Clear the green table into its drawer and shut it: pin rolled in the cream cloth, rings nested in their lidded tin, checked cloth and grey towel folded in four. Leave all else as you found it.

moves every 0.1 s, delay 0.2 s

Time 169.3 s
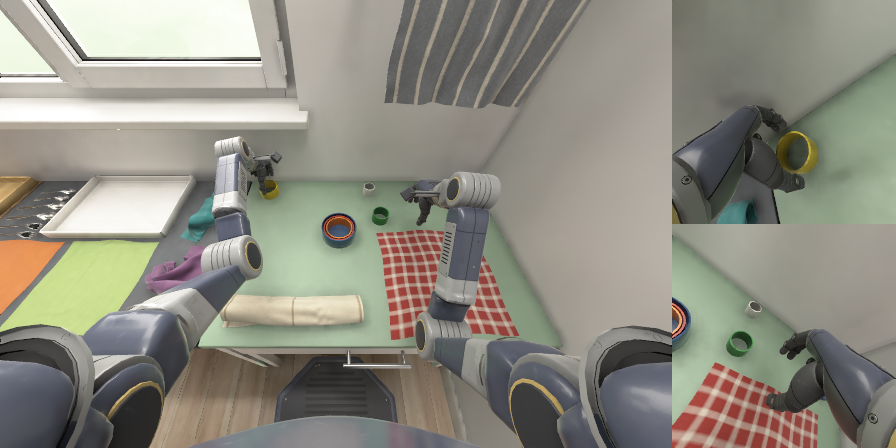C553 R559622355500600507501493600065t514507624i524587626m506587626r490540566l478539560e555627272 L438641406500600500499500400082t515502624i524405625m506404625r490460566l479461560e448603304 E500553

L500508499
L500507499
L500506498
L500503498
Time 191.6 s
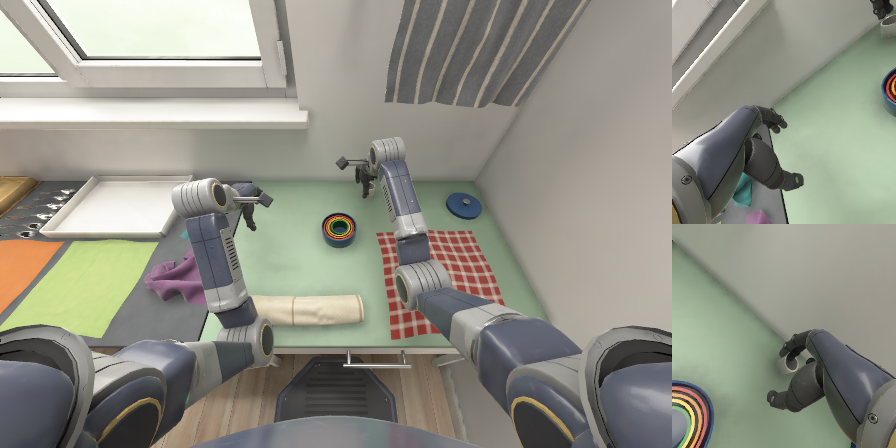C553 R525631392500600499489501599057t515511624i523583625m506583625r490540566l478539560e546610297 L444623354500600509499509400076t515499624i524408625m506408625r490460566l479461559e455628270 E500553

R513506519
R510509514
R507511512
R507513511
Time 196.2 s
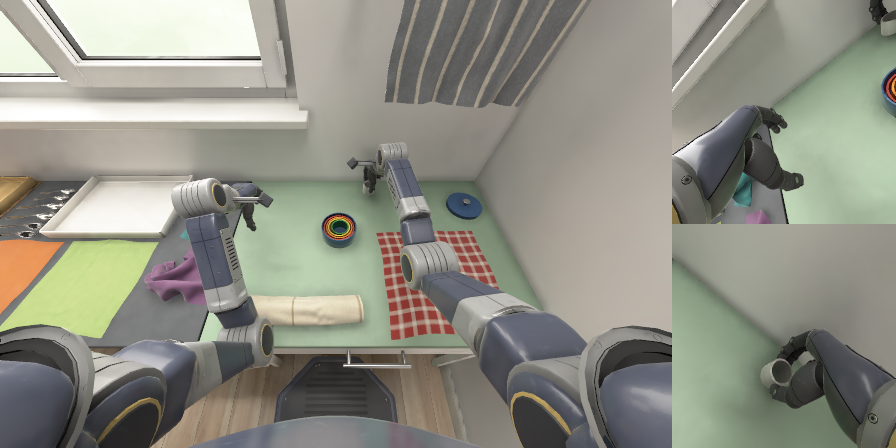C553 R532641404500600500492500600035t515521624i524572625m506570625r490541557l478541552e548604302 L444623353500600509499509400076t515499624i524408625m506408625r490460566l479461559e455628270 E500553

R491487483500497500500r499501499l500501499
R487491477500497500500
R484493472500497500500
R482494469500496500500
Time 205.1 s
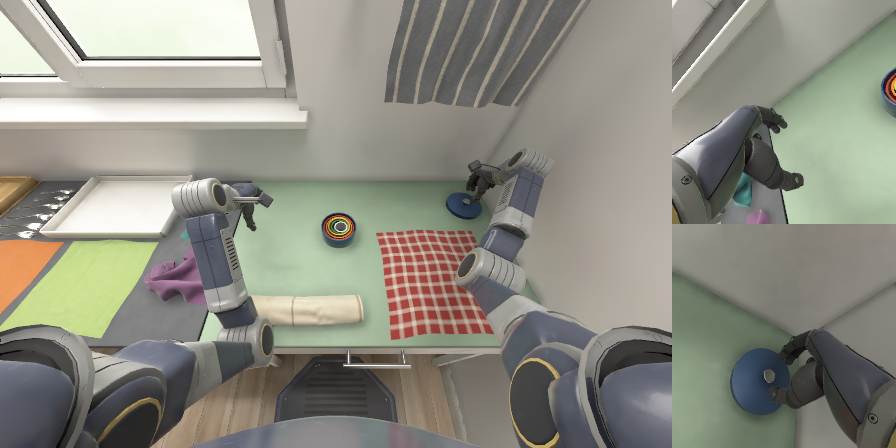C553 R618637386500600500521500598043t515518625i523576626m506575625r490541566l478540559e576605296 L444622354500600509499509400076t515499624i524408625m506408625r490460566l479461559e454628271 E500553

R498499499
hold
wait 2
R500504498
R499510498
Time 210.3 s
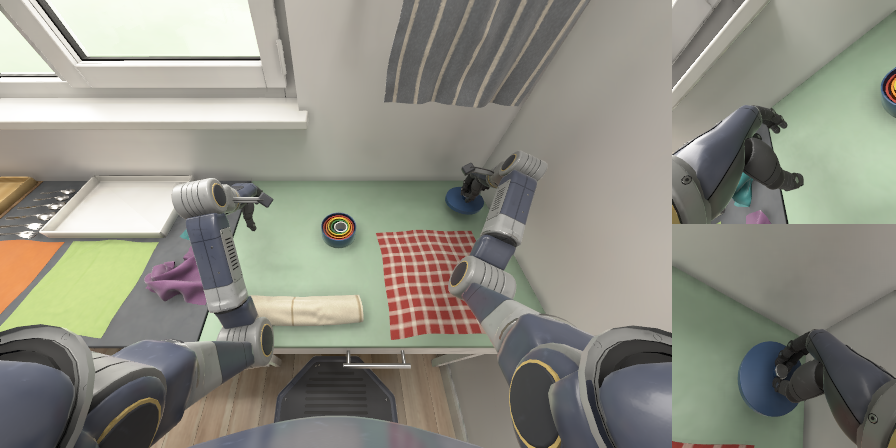C553 R612637383500600500520500598016t515531624i524563626m506561625r490542556l478542551e573609294 L444622354500600509499509400076t515499624i524408625m506408625r490460566l479461559e454628270 E500553

R478489492500497500500t503515495
R476491492499497500500i498490496
R474493492499496500500
R471496491500496500500
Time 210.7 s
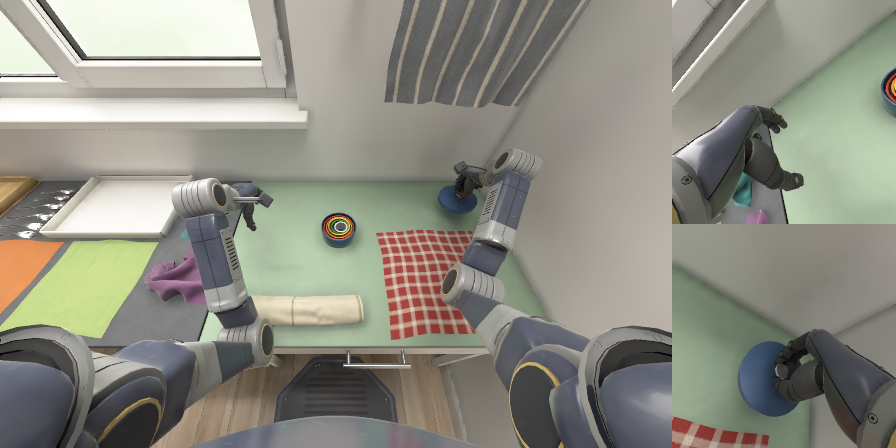C553 R601632380500600500515500599016t515531624i524563626m506561625r489543556l478542551e569613291 L444622354500600509499509400076t515499624i524408625m506408625r490460566l479461559e454628271 E500553

R469497492500496500500
R468498492500496500500
R468499492500496500500
R468499492500496501500
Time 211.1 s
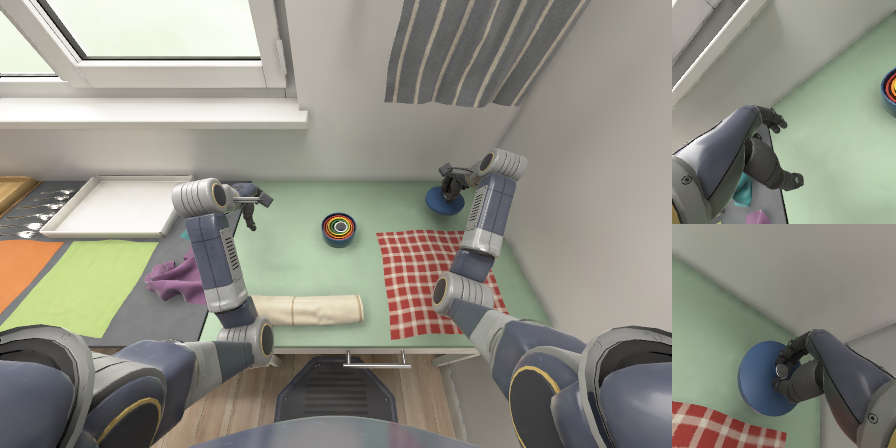C553 R588631377501600500509500600016t515531624i524563625m506561625r489543556l478542551e564617288 L444622354500600509499509400076t515499624i524408625m506408625r490460566l479461559e455628271 E500553

R468499492500496501500
R467499491499496500500
R467499491499496500500
R468498492500496500500
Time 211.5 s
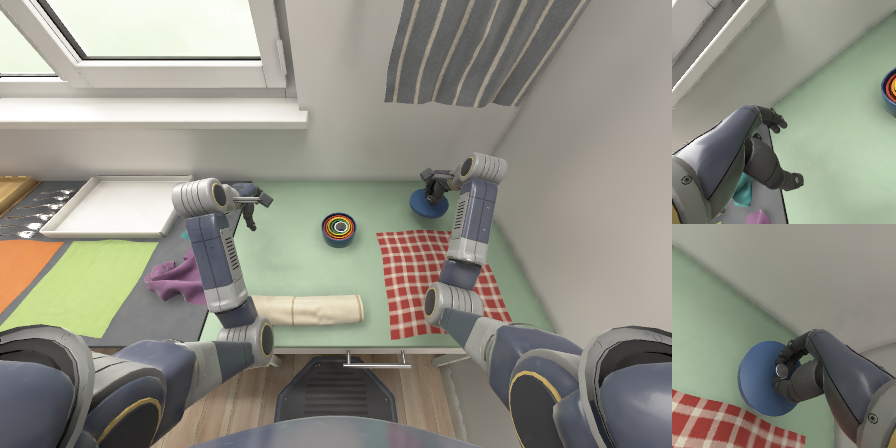C553 R574631374500600500503500600016t515531624i524563625m506561625r489543556l478542551e559620284 L444622354500600509499509400076t515499624i524408625m506408625r490460566l479461559e455628271 E500553

R468499492500495500500
R468499492500495500500
R468499492500496500500t502516495i498489497
R468499492500496500500
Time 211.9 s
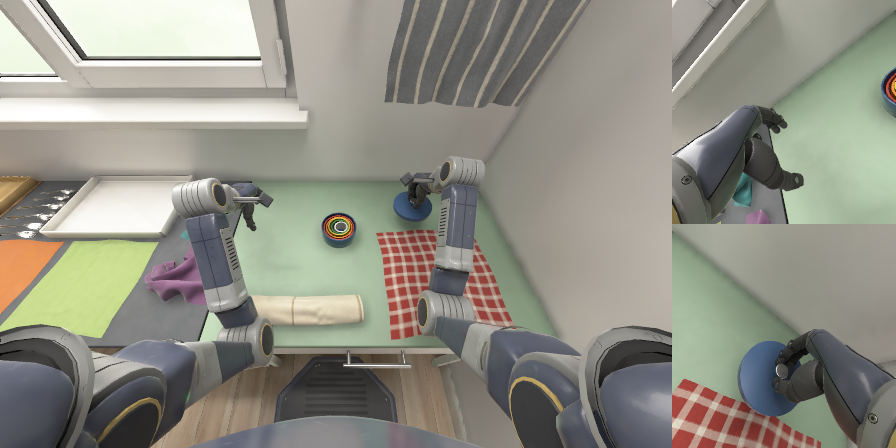C553 R560630371501600500497500600016t515531624i524563625m506561625r489543556l478542551e556622281 L444623354500600509499509400076t515499624i524408625m506408625r490460566l479461559e455628271 E500553

R468499491500496501500
R468499491500496501500
R468499492500496500500
R468499492500496500500
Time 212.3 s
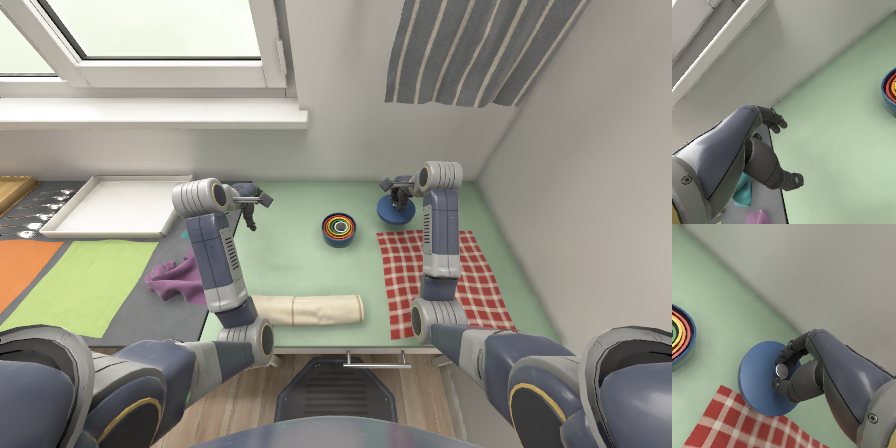C553 R548630368500600500492500600016t515531624i524563626m506561625r489543556l478542551e553624280 L444623354500600509499509400076t515499624i524408625m506408625r490460566l479461559e455628271 E500553

R468499492500496500500
R468499492500496500500
R468499492500495500500
R468499491500495500500
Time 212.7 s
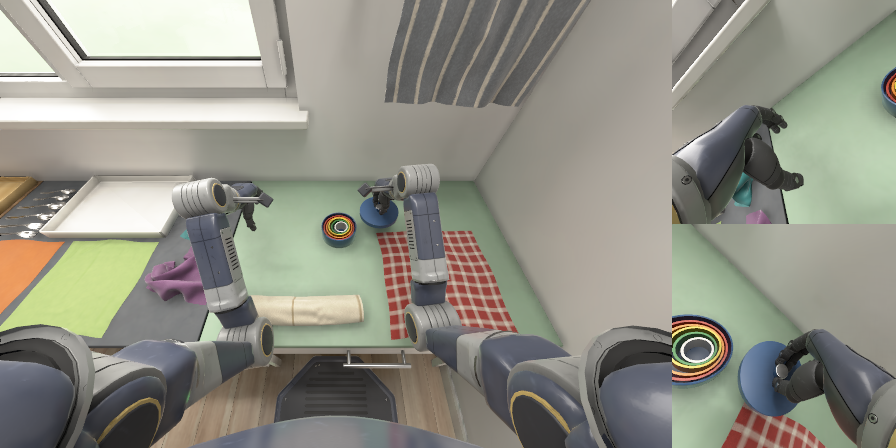C553 R534630365501600500485500599016t515531624i524563626m506561625r489543556l478542551e550624278 L444623354500600509499509400076t515499624i524408625m506408625r490460566l479461559e455628271 E500553

R468499491500496501500
R469499492500496501500
R471500493500496500500
R475501493
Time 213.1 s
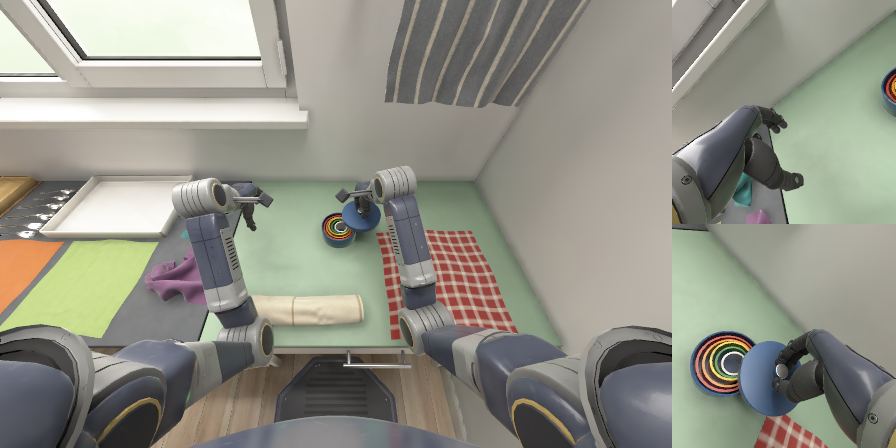C553 R519630362500600500479500598016t515531624i524563626m506561625r489543556l478542551e547625278 L444623354500600509499509400076t515499624i524408625m506408625r490460566l479461559e455628271 E500553

R479503493500499500500
R483505494
R486506495
R487506495
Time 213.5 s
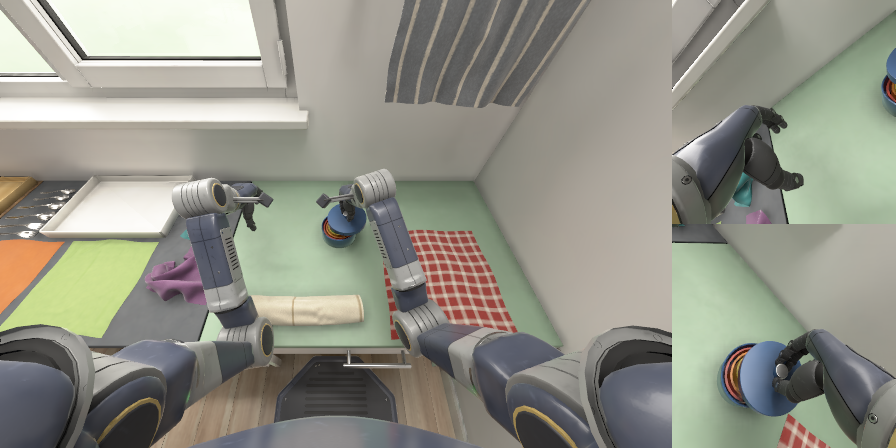C553 R509631359501600500476500597016t515531624i524563626m506561625r489543556l478542551e544624277 L444623354500600509499509400076t515499624i524408625m506408625r490460566l479461559e455628271 E500553

R489506495
R493503497
Rt501516495m501495498
R500499499
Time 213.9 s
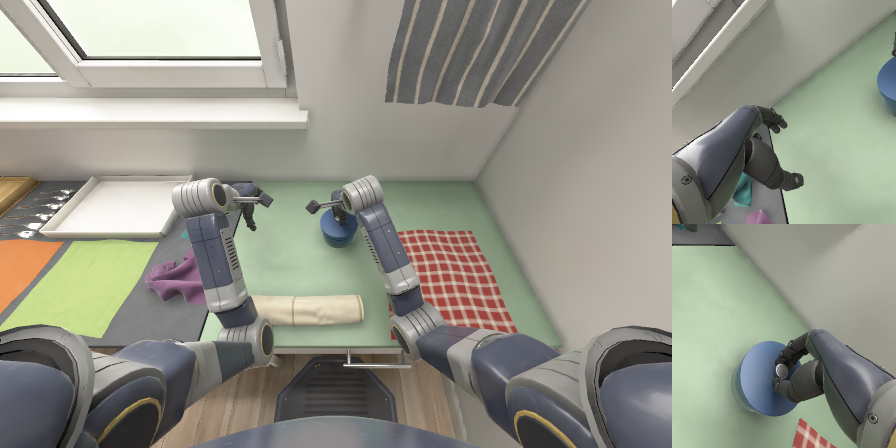C553 R503634358501600500476500597016t515531624i524563626m506561625r489543556l478542551e543625276 L444623354500600509499509400076t515499624i524408625m506408625r490460566l479461559e455628271 E500553

hold
hold
hold
R501499499
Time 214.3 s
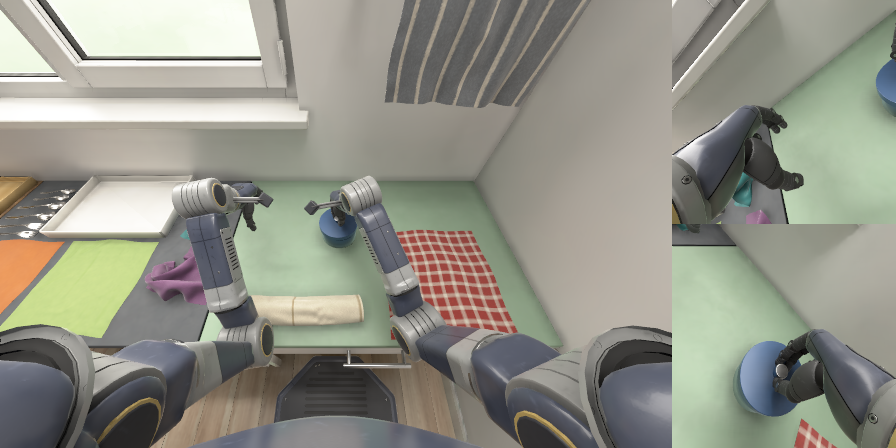C553 R503634357500600500476500597016t515531624i524563626m507561625r489543556l478542551e543625276 L444623354500600509499509400076t515499624i524408625m506408625r490460566l479461559e455628271 E500553

R502500499
hold
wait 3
R500500498500499500500
R501500498
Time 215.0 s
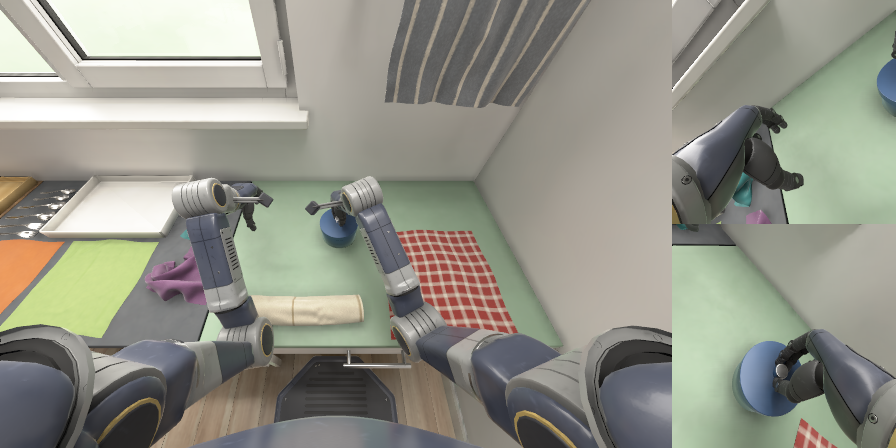C553 R504634357500600500476500597016t515531624i524563626m507561625r489543556l478542551e543625276 L444623354500600509499509400076t515499624i524408625m506408625r490460566l479461559e455628271 E500553

R501500498
R501501498
R501502498
R501502499
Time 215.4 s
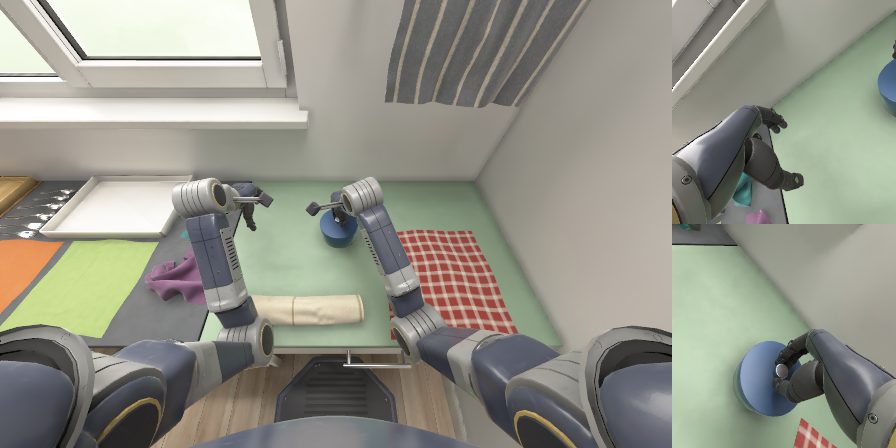C553 R504635357500600500475500597016t515531624i524563626m507561625r489543556l478542551e544625275 L444623354500600509499509400076t515499624i524408625m506408625r490460566l479461559e455628271 E500553

R500502499
R500502499
R500502499t503516495
R500502499
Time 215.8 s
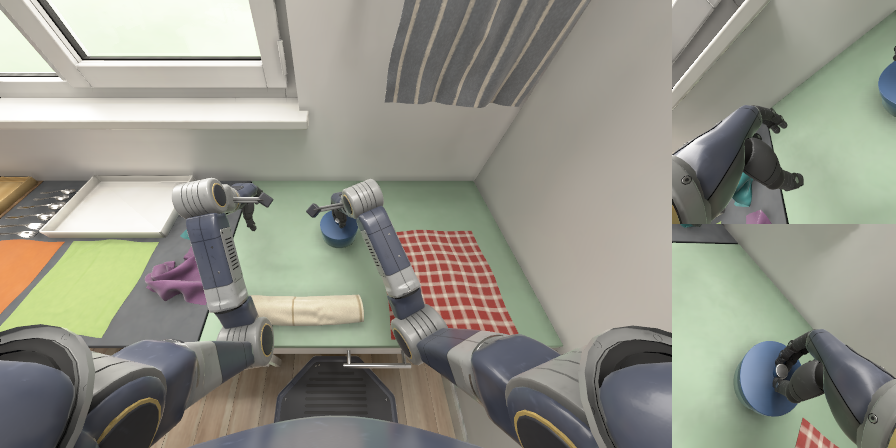C553 R504636357500600500475500597016t515531624i524563626m507561625r489543556l478542551e544626274 L444623354500600509499509400076t515499624i524408625m506408625r490460566l479461559e455628271 E500553

R500502499
R501502499
R501502499
R500502499
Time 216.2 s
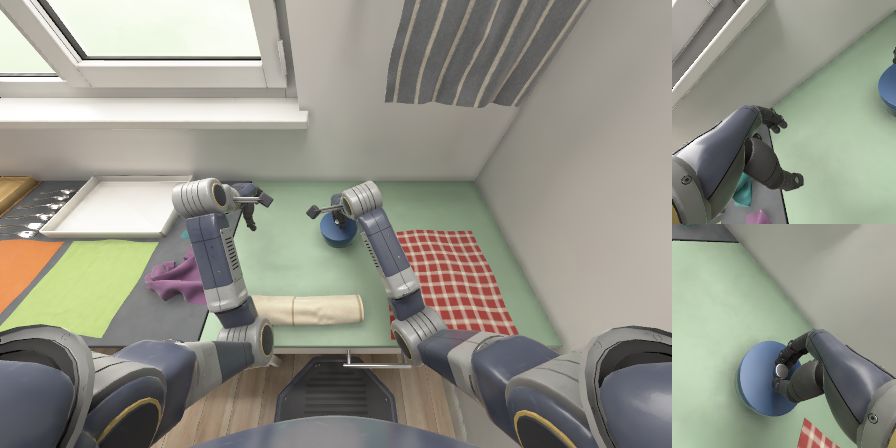C553 R504638357501600500475500597016t515531624i524563626m507561625r489543556l478542551e544626274 L444623354500600509499509400076t515499624i524408625m506408625r490460566l479461559e455628271 E500553

R500502499
hold
R501501499
hold
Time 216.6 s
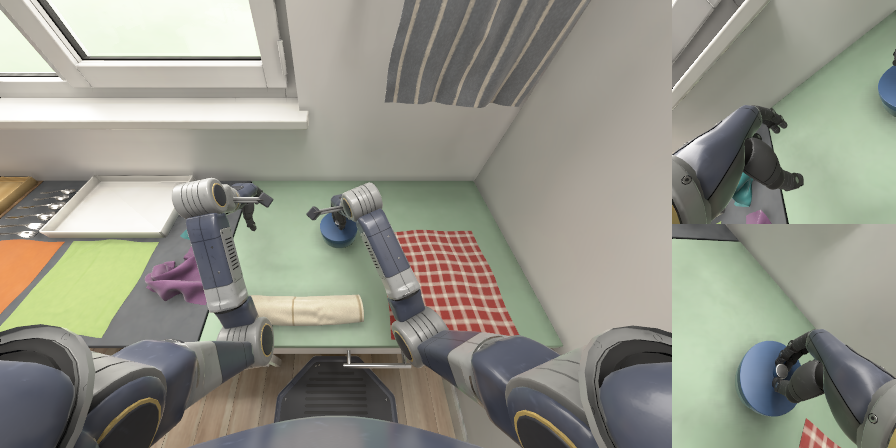C553 R504638357500600500475500597016t515531624i524563626m507561625r489543556l478542551e544626273 L444623354500600509499509400076t515499624i524408625m506408625r490460566l479461559e455628271 E500553

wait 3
R500501499
R500502499
R500502499500500500500
R500503499
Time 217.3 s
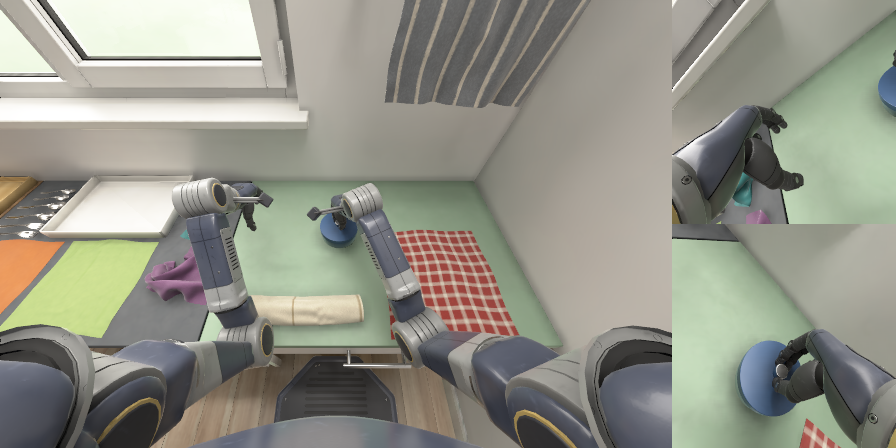C553 R504639357500600500475500597016t515531624i524563626m507561625r489543556l478542551e544626273 L444623354500600509499509400076t515499624i524408625m506408625r490460566l479461559e455628271 E500553

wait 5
R500499499500500500500
hold
hold
hold
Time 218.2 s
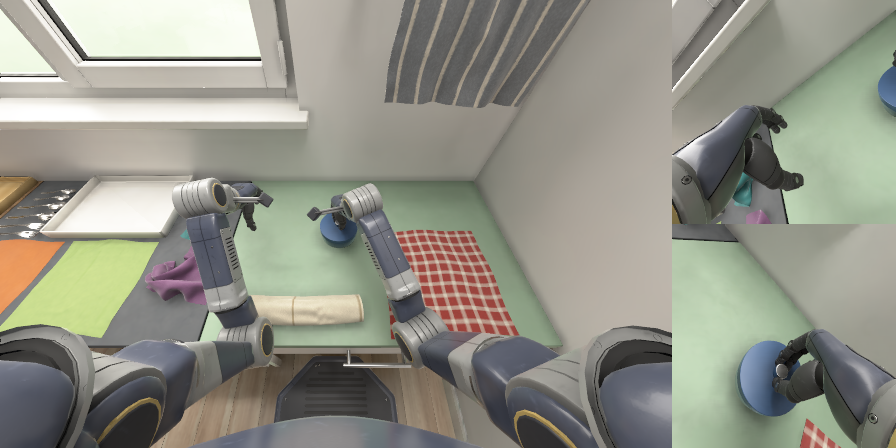C553 R504639357500600500475500597016t515531624i524563626m507561625r489543556l478542551e544626273 L444623354500600509499509400076t515499624i524408625m506408625r490460566l479461559e455628271 E500553

hold
Rt502511497i499492497m500496498
Rt500503499i500498499m500499499
Rt500499500i500501500m500501500
Rt500498500i499502500m500502500
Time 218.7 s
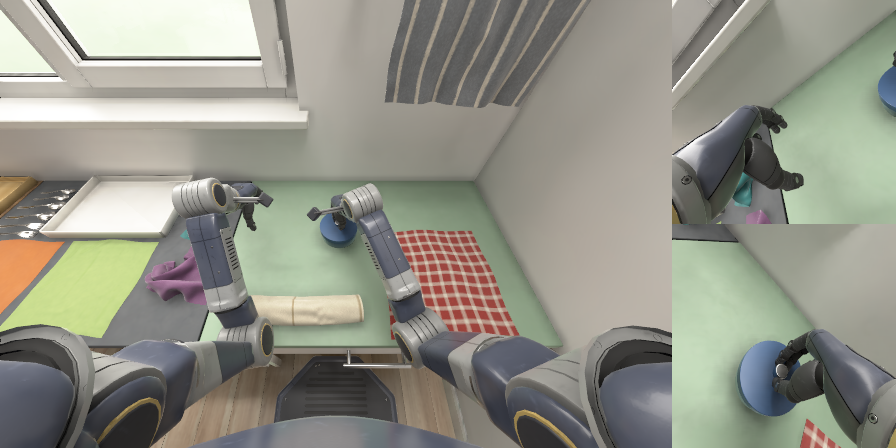C553 R504639357500600500475500597016t515531624i524563626m507561625r489543556l478542551e544626273 L444622354500600509499509400076t515499624i524408625m506408625r490460566l479461559e455628271 E500553

Rt500497500i499503500m500503500
Rt500496500i500505500m500505500r500500501
Rt500489500i500510500m500511500r500499502l500500503
Rt500492500i500508500r500498506l501498505
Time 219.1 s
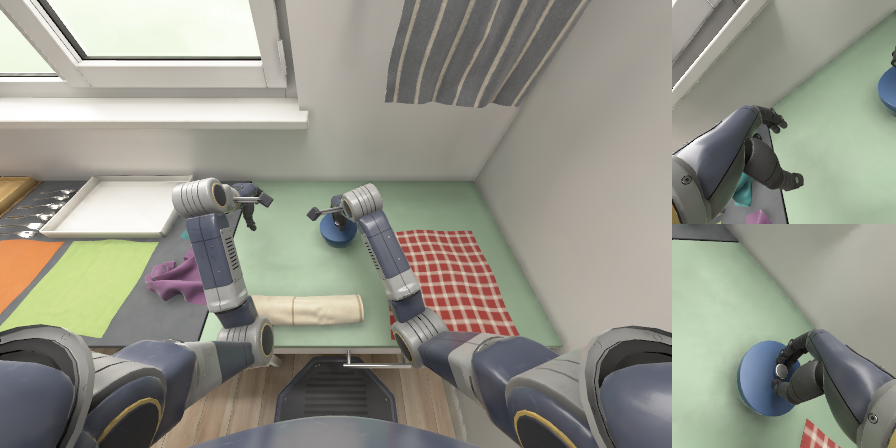C553 R504639357500600500475500597022t515528624i524566626m507564625r489543556l478542551e544626273 L444623354500600509499509400076t515499624i524408625m506408625r490460566l479461559e455628271 E500553

Rr500499504l501497504
Ri500501500r501497504l501498504
Rr501498503l501499503
Rr500499503
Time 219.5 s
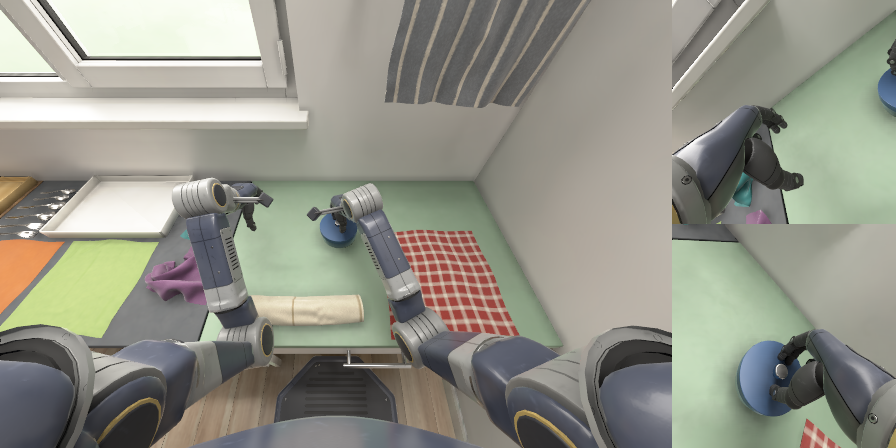C553 R504639357500600500475500597040t515520624i524575626m507574625r490541561l479540556e544626273 L444623354500600509499509400076t515499624i524408625m506408625r490460566l479461559e455628271 E500553

Rr500500502l500500502
Rr500500502
Rr500501502
R501498499
R501493499
R502488499
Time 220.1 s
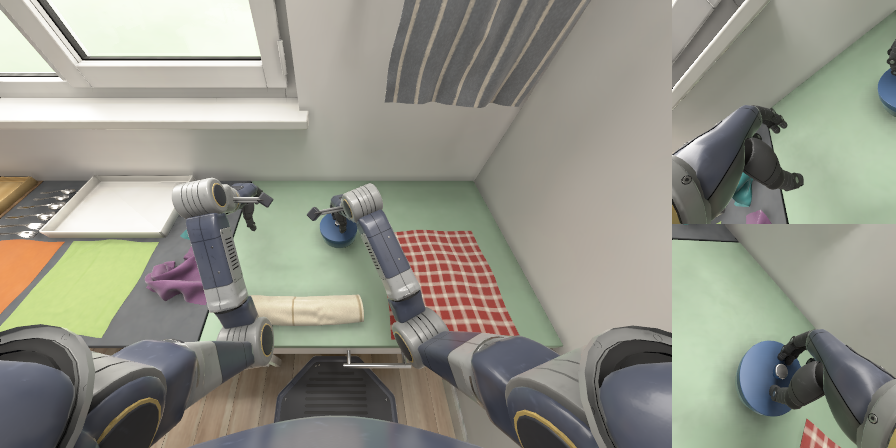C553 R504639357500600500475500597040t515519624i524575626m507575625r490540566l479539559e544626273 L444623354500600509499509400076t515499624i524408625m506408625r490460566l479461559e455628271 E500553

R504485499
R507484499t500499500
R516486498500501500500
R525489496500503500500t500498500i500502500m499502500
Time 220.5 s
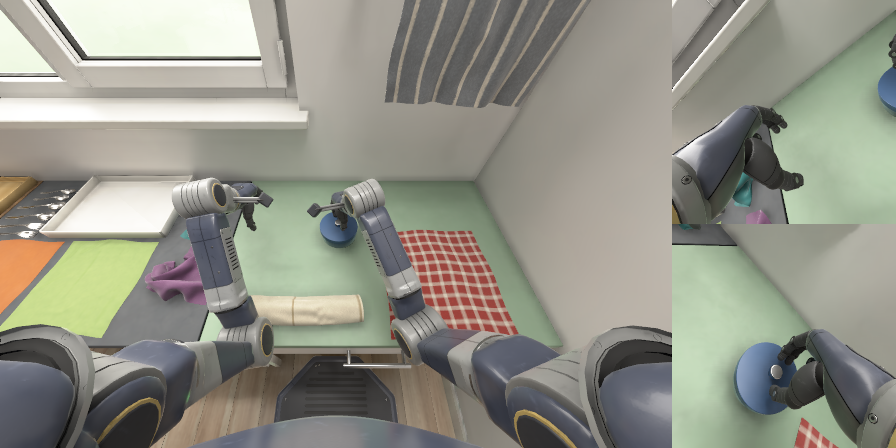C553 R505633357500600500475500597040t515519624i524575626m507575625r490540566l479539559e544625275 L444623354500600509499509400076t515499624i524408625m506408625r490460566l479461559e455628271 E500553

R533492495500505500500
R538493495501505500500t500498500i500503500m500503500
R541494495501505500500
R541494494501505500500t500497500i500502500m500502500
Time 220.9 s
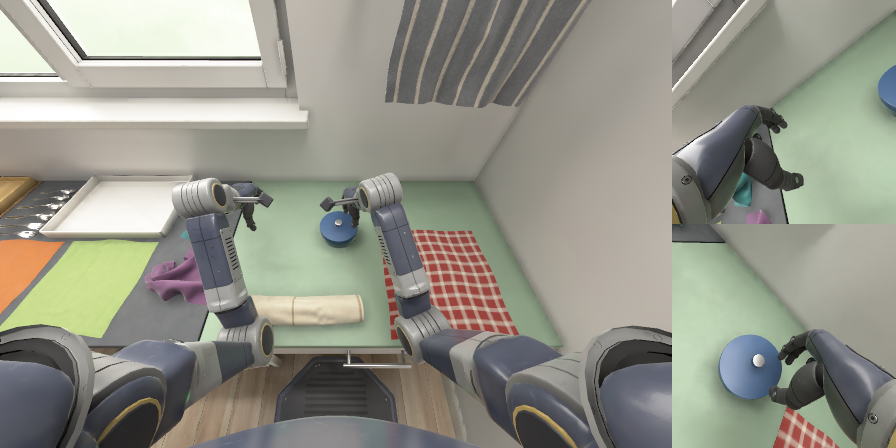C553 R514629356500600501479499598043t515518624i524576626m506576625r490540566l479539559e546626274 L444623354500600509499509400076t515499624i524408625m506408625r490460566l479461559e455628271 E500553

R541493495501505500500t500498500
R541494495501505500500t500497500i500502500m500502500
R540494495501505500500
R540494495501505500500t500498500i500502500m500502500
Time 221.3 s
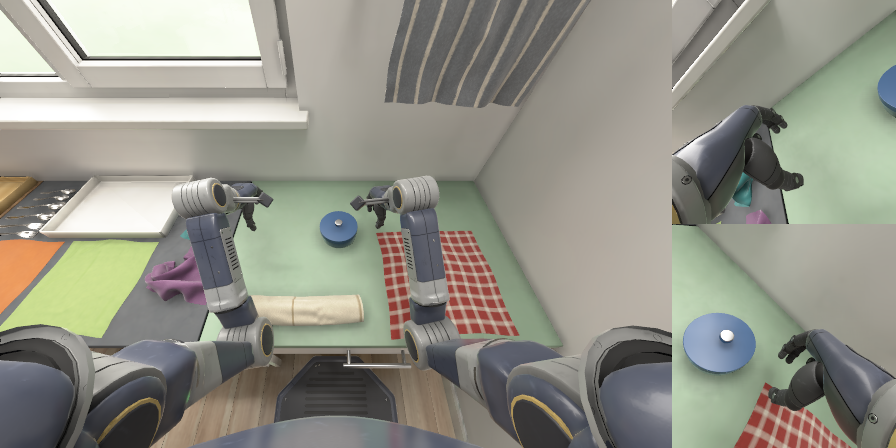C553 R534626354500600503487497599048t515515624i524578626m506579625r490540566l479539559e551628270 L444623354500600509499509400076t515499624i524408625m506408625r490460566l479461559e455628271 E500553

R540493495501505500500
R540493495500505499500t500498500i500503500m500502500
R540493495500505499500i500502500
R536494495501505500500
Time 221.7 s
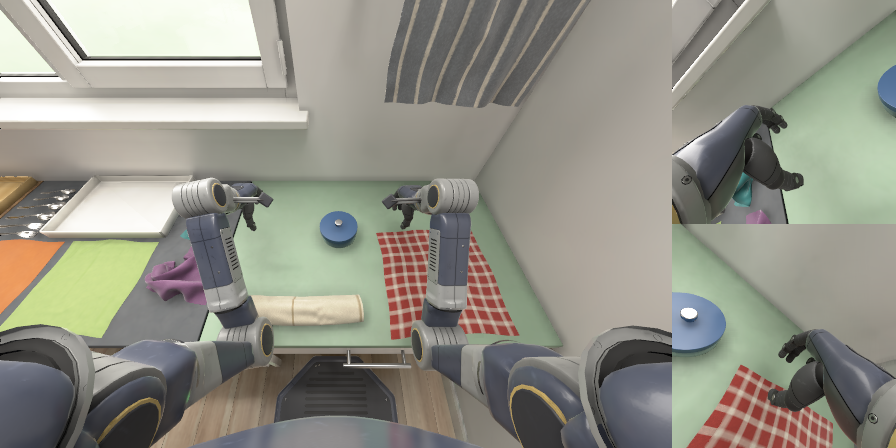C553 R552624352500600504495496600052t515513624i524580626m506581625r490540566l479539559e554628270 L444623354500600509499509400076t515499624i524408625m506408625r490460566l479461559e455628271 E500553

R522497496
hold
hold
hold
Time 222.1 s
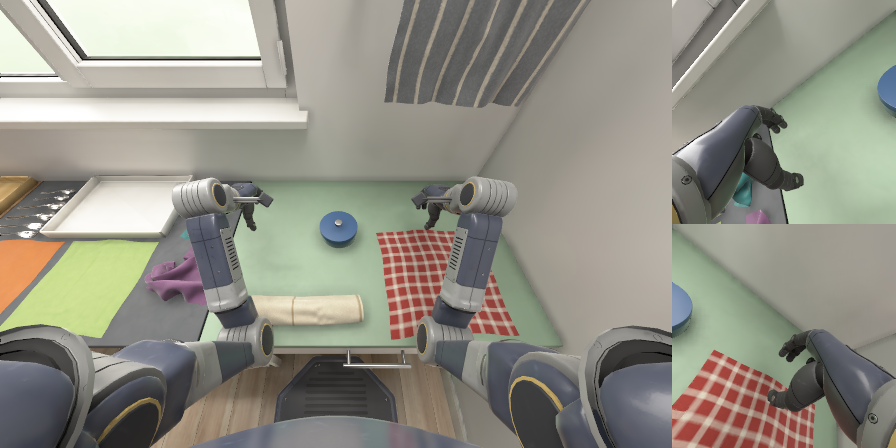C553 R564622350500600505500495600055t515512624i524582626m506582625r490540566l479539559e555628270 L444622354500600509499509400076t515499624i524408625m506408625r490460566l479461559e455628271 E500553

hold
hold
R499499500
hold
hold
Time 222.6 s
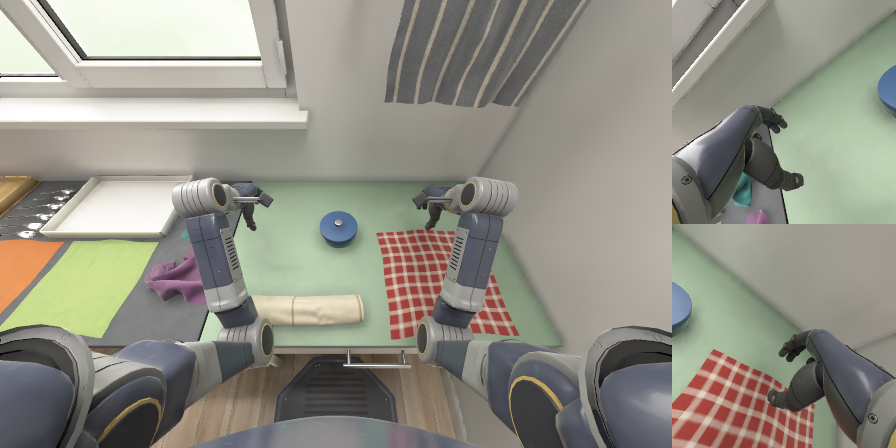C553 R564622350500600505500495600055t515512624i524582626m506582625r490540566l479539559e555628271 L444623354500600509499509400076t515499624i524408625m506408625r490460566l479461559e455628271 E500553

hold
E493490
E476466
E454432
E434402
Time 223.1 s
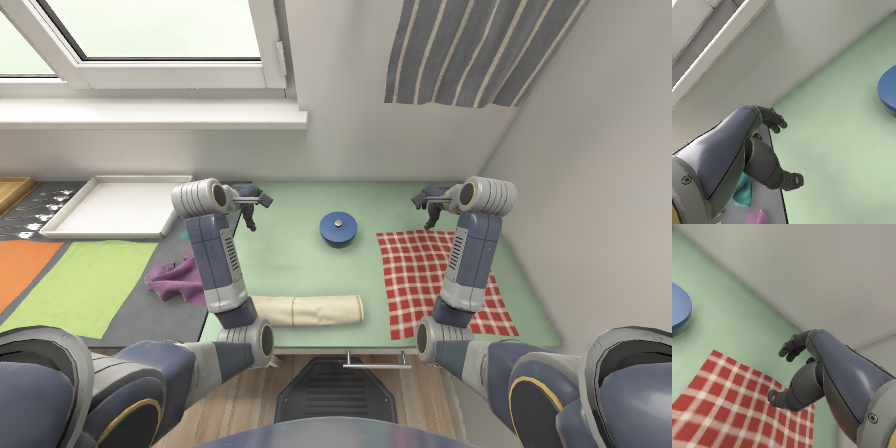C552 R563622351500600505500495600055t515512624i524582626m506582625r490540566l479539559e555628271 L443623353500600509500509400076t515499624i524408625m506408625r490460566l479461559e454628270 E500552

E423384
E423384
E435403
E457436
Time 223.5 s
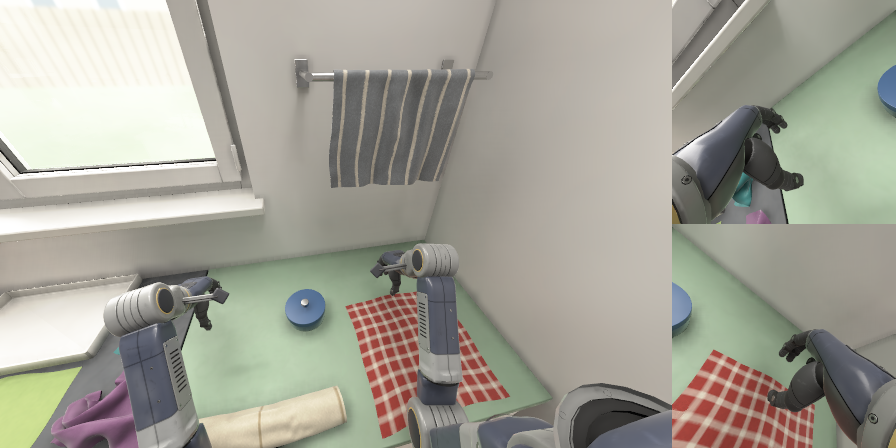C532 R533630359499600505476495597055t515512624i524582626m506582625r490540566l479539559e544635279 L416630332498600508523509403076t515499624i524408625m506408625r490460566l479461559e446635255 E486532

hold
hold
hold
hold
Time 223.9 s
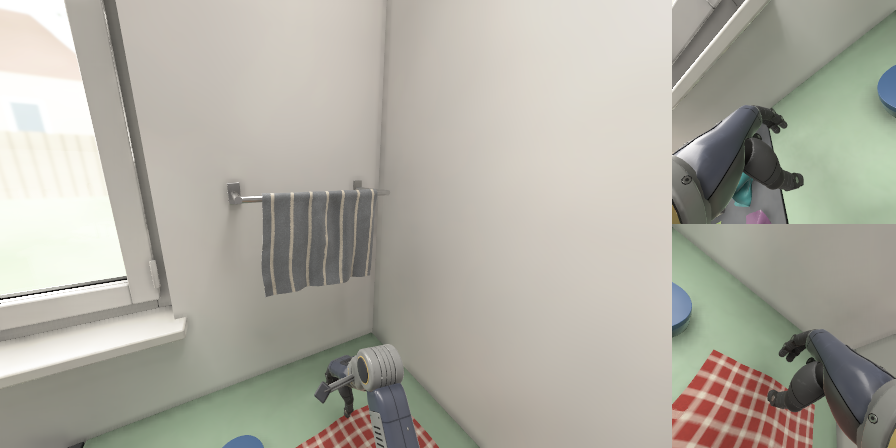C512 R502637362498600504454495589055t515512624i524582626m506582625r490540566l479539559e532643287 L394638310496600508545509411076t515499624i524408625m506408625r490460566l479461559e442643241 E473512

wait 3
Lt500501500i500498500m500499500
Lt500505500i499494501m500496500r500502509l500501503
Lt500509500i498493501m499491500r499497531l501502520
Lt500511499i497490499m498488500r496462553l498483543
Lt500508498i498493498m498490499r497437544l493447543
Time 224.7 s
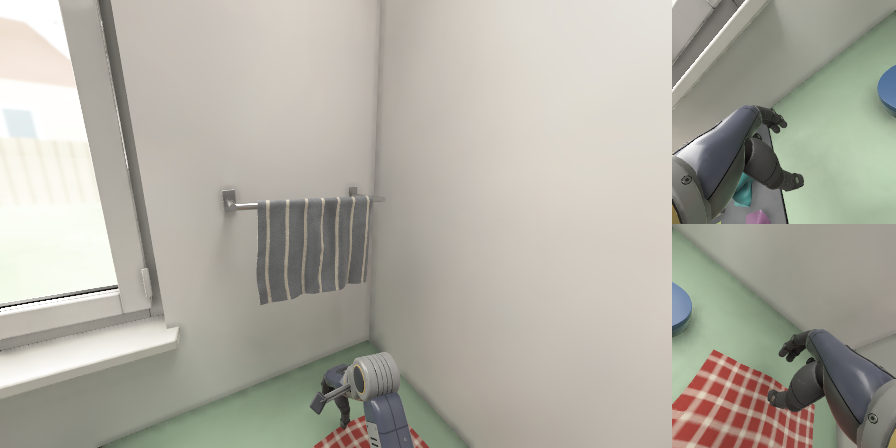C512 R501638362498600504454495588055t515512624i524582626m506582625r490540566l479539559e531644287 L394638309496600508546509411082t515502624i523403626m506406626r490461572l479462561e442644240 E472511

Lm499494500r499439521l490437522
Lr501473503l495457501
Lr501488498l500484495
Lt500501500r500495499l501492496
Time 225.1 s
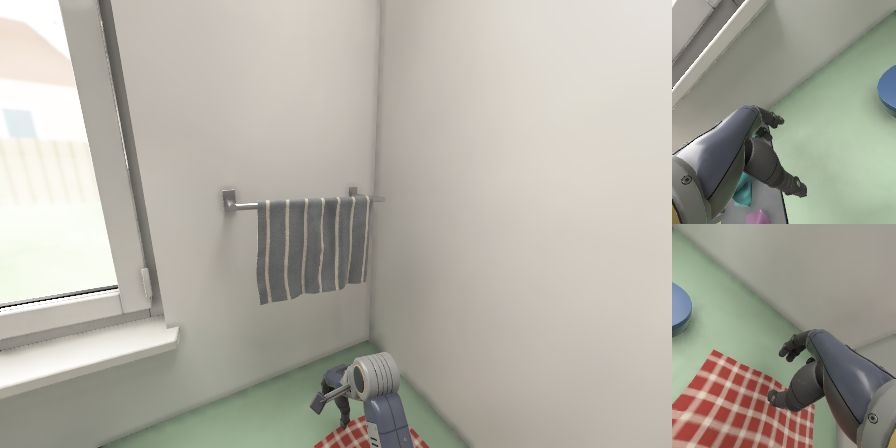C512 R501638362498600504454495588055t515512624i524582626m506582625r490540566l479539559e531644287 L394638309496600508546509411096t515511623i521398625m504394625r487405623l473416610e442644240 E472511

hold
Rt500497500i500504500m500502500r500500501
Rt500490501i499511501m499508501r500498512l501498505
Rt500482500i498515500m499516501r498512541l501500525
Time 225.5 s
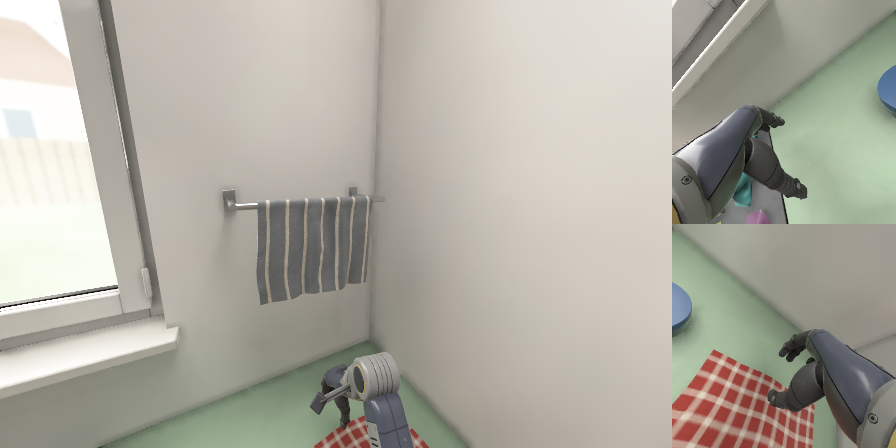C512 R501638362498600504454495588055t515512624i524582626m506582625r490540566l479539559e531644287 L394638309496600508546509411096t515513623i521399626m504393626r488393622l472396603e442644240 E472511

Rt501480499i498519498m498520500r497539553l497524546
Rt501486498i498513498m498516499r496564540l491558539
Rr499548516l492562516
Rr501525501l497538498
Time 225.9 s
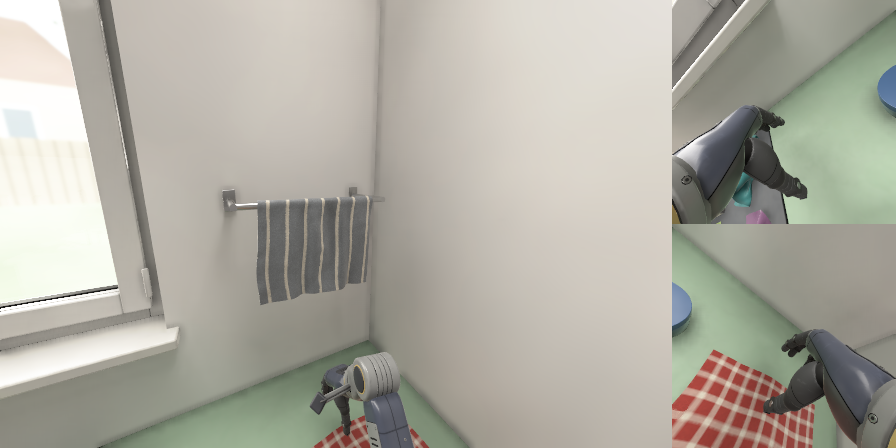C512 R501638362498600504454495588088t515495625i522599626m505597626r488550607l479540587e531644287 L394638309496600508546509411096t515512623i521399626m504393626r488393622l472396602e442644240 E472511

Rr501512498l501514495
Rl501505498
Rl500504498 B499499500
B494495500
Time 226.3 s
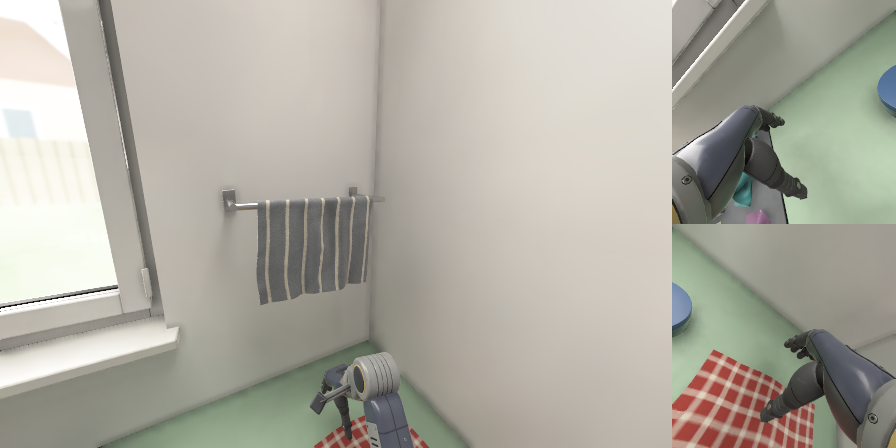C512 R501638362498600504454495588096t515488623i521605624m504606625r488601623l472601604e531644287 L394638309496600508546509411096t515512623i521399626m504393626r488393622l472396602e442644240 E472511

B486488500
B477480500
B468473500
B461468500
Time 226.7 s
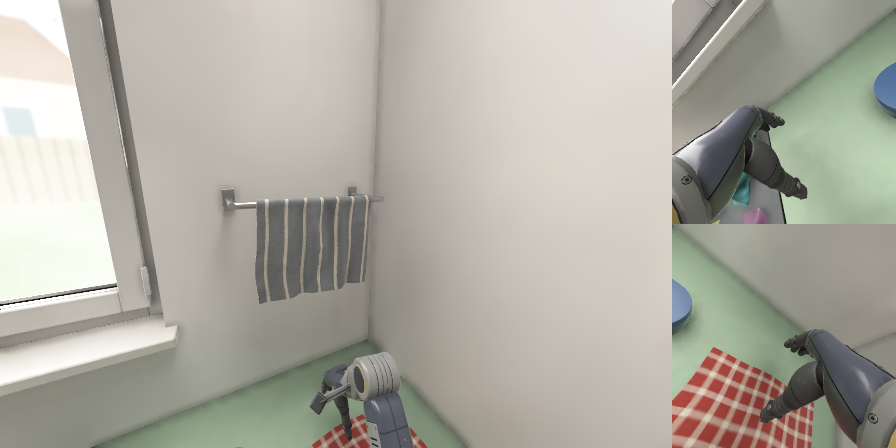C512 R502638361498600504454495588096t516488623i521605624m504606625r488606622l472604602e535643285 L394639308496600507546508411096t515512623i521399626m504393626r488393622l472396602e446643239 E473511

B456463500
B453460500
B451458500
B451458499
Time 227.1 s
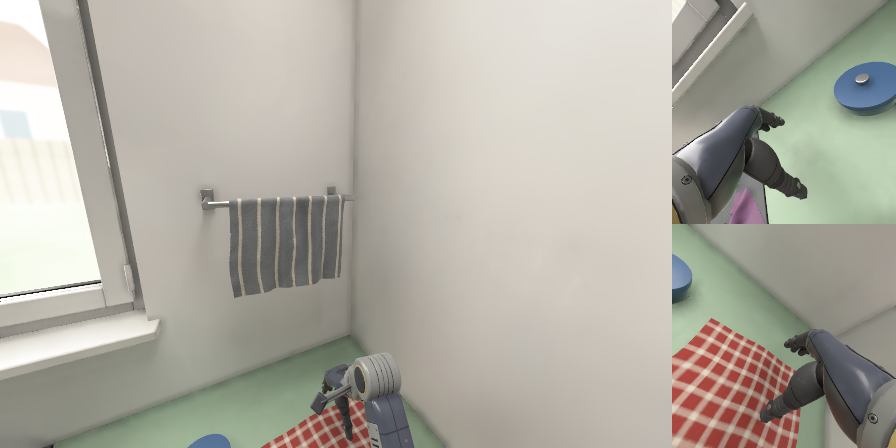C512 R501638361498600505454495589096t516488623i521605624m504606625r488606622l472604602e531644287 L394638308496600508546509411096t515512623i521399626m504393626r488393622l472396602e442644240 E472511

B452459499
B454462500
B459465500
B466470500
